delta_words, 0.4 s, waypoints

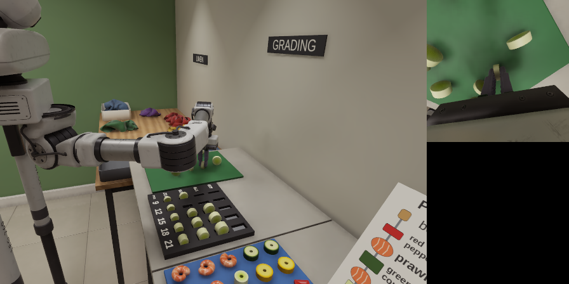R -29 457 941, 0 100 0, 98 0 -20, 11. Base. Camera 492, 1 36 93, 100 -3 0

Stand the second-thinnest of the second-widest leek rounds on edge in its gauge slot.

R right 1 up 25 near 13 tipaway 0 close 2 B500499500
